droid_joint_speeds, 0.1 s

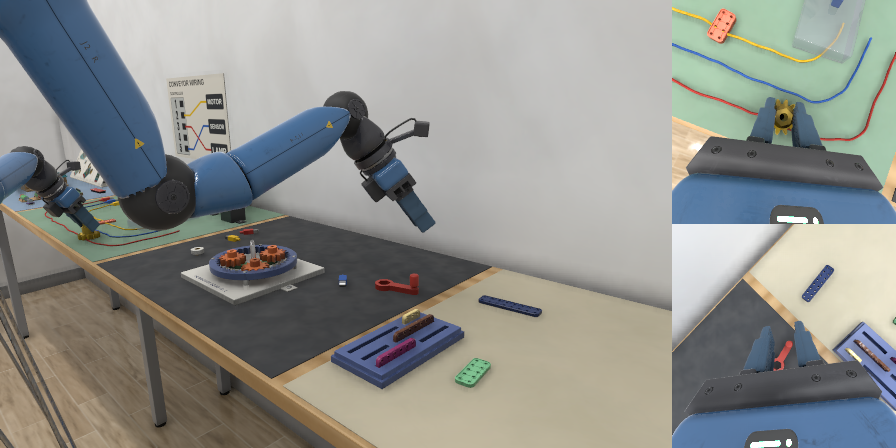R joints 12 17 94 -18 -80 -150, 615 -400 138, 42 -40 -82, -69 -72 0, 31. L joints 49 3 94 24 -72 135, 453 511 38, 56 6 -83, 11 -99 0, 27. Torso joints 717. Base. Camera -119 -811 360, 75 61 -26, 63 -78 -4

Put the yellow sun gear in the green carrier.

[0.00, 0.00, 0.00, 0.00, 0.00, 0.00, 0.67, -0.02, -0.01, 0.39, -0.05, -0.34, 0.17, 1.00, 0.000, 0.000, 0.000, 0.00]
